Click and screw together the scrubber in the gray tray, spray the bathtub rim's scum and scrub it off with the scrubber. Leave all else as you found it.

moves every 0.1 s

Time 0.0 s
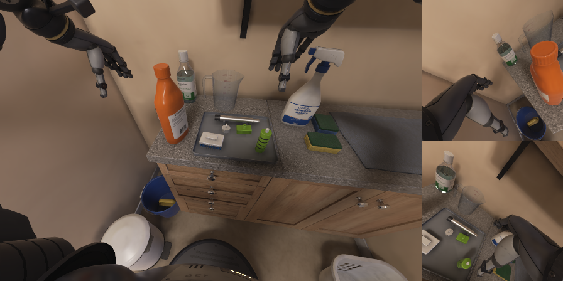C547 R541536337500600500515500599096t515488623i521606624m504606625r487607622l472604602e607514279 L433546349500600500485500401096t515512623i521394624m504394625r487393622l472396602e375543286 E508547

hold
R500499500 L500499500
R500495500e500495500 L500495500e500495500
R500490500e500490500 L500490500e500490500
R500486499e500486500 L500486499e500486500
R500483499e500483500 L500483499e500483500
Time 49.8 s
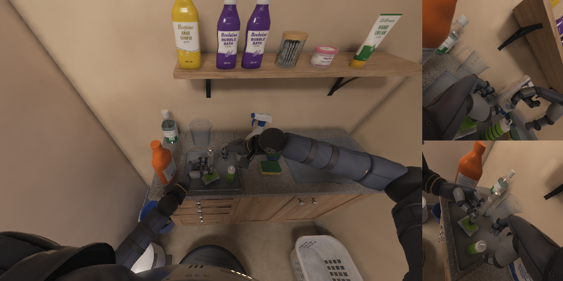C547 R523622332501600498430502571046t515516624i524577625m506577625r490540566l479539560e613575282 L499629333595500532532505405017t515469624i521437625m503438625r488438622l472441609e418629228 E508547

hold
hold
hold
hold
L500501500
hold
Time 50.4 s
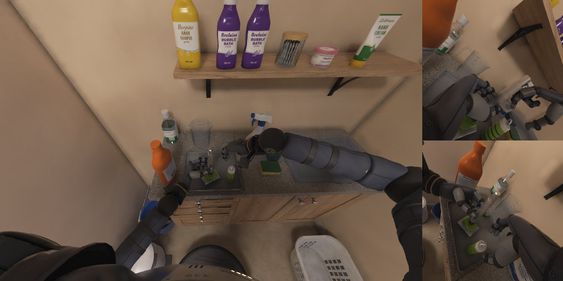C547 R523622332501600498430502571046t515516624i524577625m506577625r490540566l479539560e613575282 L499629333595500532532505405017t515469624i521437625m503438625r488438622l472441609e418629228 E508547

L500500499
L499500500
L499501500
L499502500
L500503500
hold
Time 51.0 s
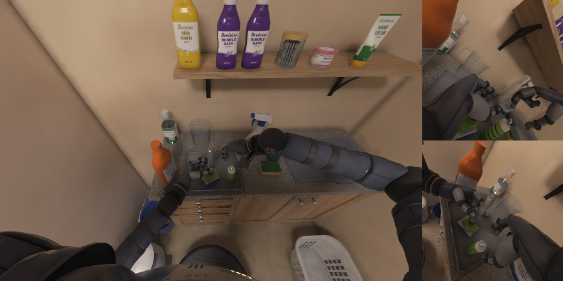C547 R523622332501600498430502571046t515516624i524577625m506577625r490540566l479539560e613575282 L499629333595500532532505405017t515469624i521437625m503438625r488438622l472441609e418629228 E508547

hold
L499502501t497481493m501507497
L500501502
hold
L501500501
L501500501
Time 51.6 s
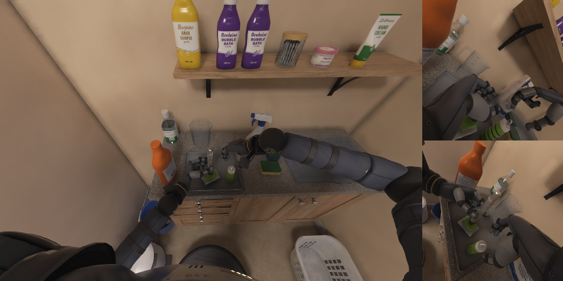C547 R523622332501600498430502571046t515516624i524577625m506577625r490540566l479539560e613575282 L499629333595500532532505405017t515469624i521437625m504438625r488438622l472441609e418629229 E508547

L502500500
L501499499
hold
L500501499
L501502499
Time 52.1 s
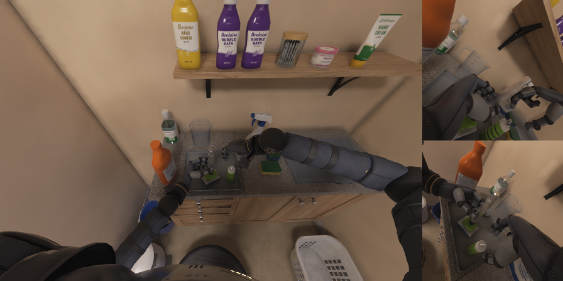C547 R523622332501600498430502571046t515516624i524577625m506577625r490540566l479539560e613575282 L499629333595500532532505405017t514469624i521438625m504438625r488438622l472441609e419629228 E508547

L501503500
L499503500
L499503500
L499503500
L500503500
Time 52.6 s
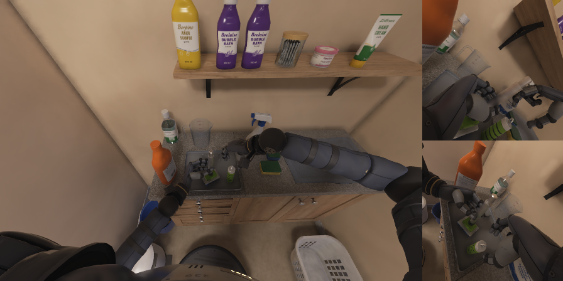C547 R523622332501600498430502571046t515516624i524577625m506577625r490540566l479539560e613575282 L499631333595500532532505405017t514469624i521438625m504438625r488438622l472441609e419629228 E508547

L500503500
L500504499
L500505499
L500505500
L500505500
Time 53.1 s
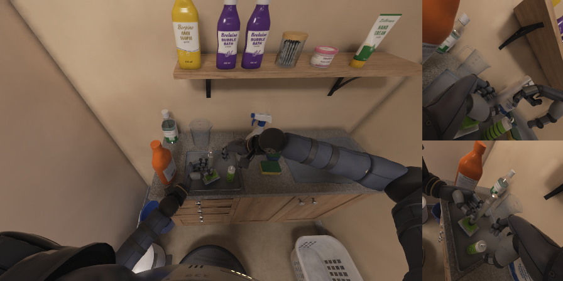C547 R523622332501600498430502571046t515516624i524577625m506577625r490540566l479539560e613575282 L499631333595499532532505405017t515469624i521437625m504438625r488438622l472441609e419629228 E508547

hold
hold
L500504500
L500500500500500500500
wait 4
R500502500
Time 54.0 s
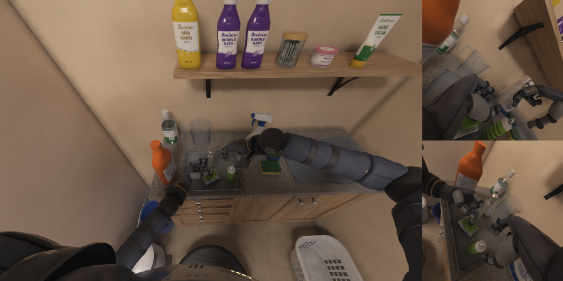C547 R523622332501600498430502571046t515516624i524577625m506577625r490540566l479539560e613575282 L499631333595499532532505405017t515469624i521437625m504438625r488438622l472441609e419629228 E508547

R501513499t500503500i500499500m500499500l500500499
R502526498501500501500t500508500i500496500m500496500r500500498l500501498
R502531499t500503500i500499500m500499500r500499500l501500500
R501531499501500500500t500498500r500500501
R500527500i500502500l500500501
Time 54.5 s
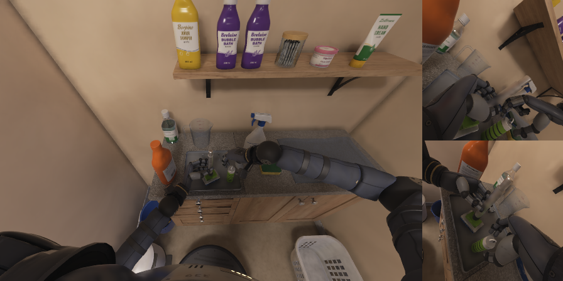C547 R524636331500600499430501571042t515519624i524575625m506576625r490540566l479539559e613581279 L499631333595499532532505405017t515469624i521437625m504438625r488438622l472441609e419629228 E508547

R500522500
R500517500
R500512499
R500506500
hold
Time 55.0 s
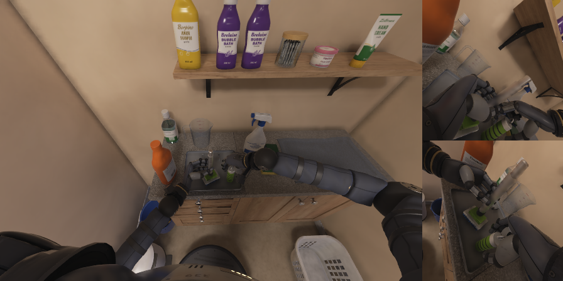C547 R524643331500600500430500571044t515517624i524576625m506576625r490540566l478539560e612585278 L499631333595499532532505405017t515469624i521437625m504438625r488438622l472441609e419629228 E508547

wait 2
Rt500505500i500495500m500495500
hold
Rt500505500m500495500
Rt500504500i500496500m500495500
Rt500503500i500496500m500495500
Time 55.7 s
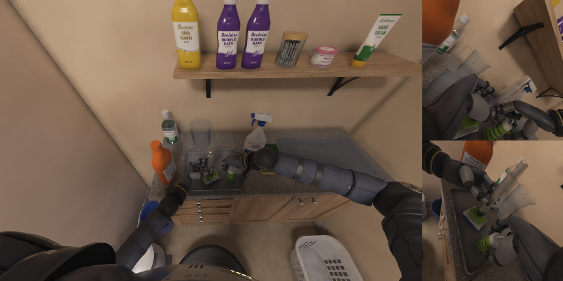C547 R524643331500600500430500571033t515523624i524571625m506570625r490540566l478539560e612585278 L499631333595499532532505405017t515469624i521437625m504438625r488438622l472441609e419629228 E508547

Rt500503500i500496500m500495500
Rt500504500i500496500m500495500
Rt500499500i500496500m500501500
Ri500496500m500501500
Rt500502500i499500500m500498499
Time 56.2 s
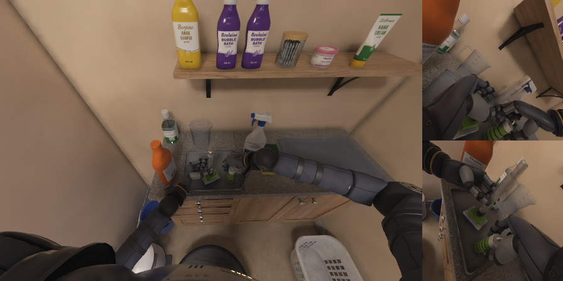C547 R524643331500600500430500571029t515522624i524565625m506568626r490540566l478539560e612585278 L499631333595499532532505405017t515469624i521437625m504438625r488438622l472441609e419629228 E508547

Rt501515497i499496499m500492498r500500498l501500499
Rt502524493i499492497m499488496r500500497l501500497
Rt502520494m499490496
Rt502521494i499490497m499488496r500500497l501500497
Rt501521494m500488495r500500497
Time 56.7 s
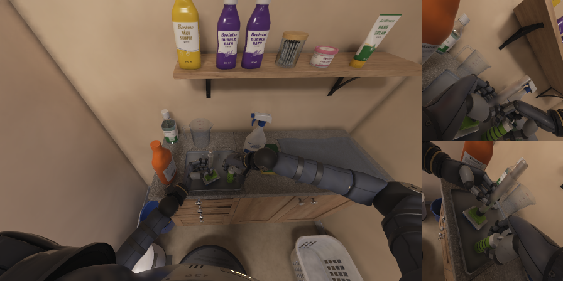C547 R524643331500600500430500571024t516526624i524565625m506566625r490540563l479539556e612585278 L499631333595499532532505405017t515469624i521437625m504438625r488438622l472441609e419629228 E508547

Ri498490497l500500498
Rt501523493i498490497m500488495r500500497l500500498
R500488500i498489497l500500498
R500466500t502524492m500487495r500500497l500501498e505482505
R500449500t502526491i498488496l500501498e508473507
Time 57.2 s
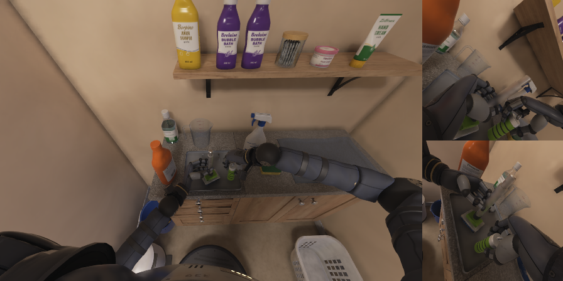C547 R524633332500600500430500571024t515526624i524564625m506566625r491540559l479540553e613582279 L499631333595499532532505405017t515469624i521437625m504438625r488438622l472441609e419630228 E508547

R500444500t502528490i498487496m500486494r499501498e507473507
R500445500500500500500t502529489m499485493l500501499e503473508
R500445500i498486495m499484493l500501499
R496448500500495500500r500501499
R489452501500489500500l500501499
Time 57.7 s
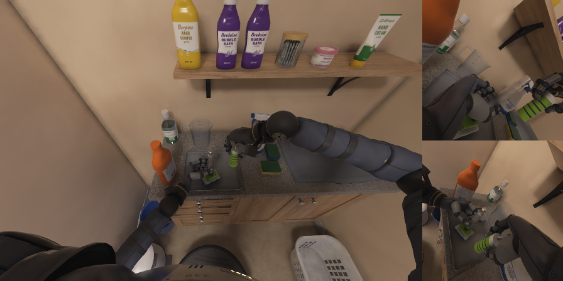C547 R522604331500600501427500568023t515527624i524564625m506566625r490541557l478541551e614567283 L499631333595499532532505405017t515469624i521437625m504438625r488438622l472441609e419629228 E508547

R483456501500484500500
R481460501499482500500r500502499
R479462502499481500500
R477463502500481500500
R471474502500486500500e474485520
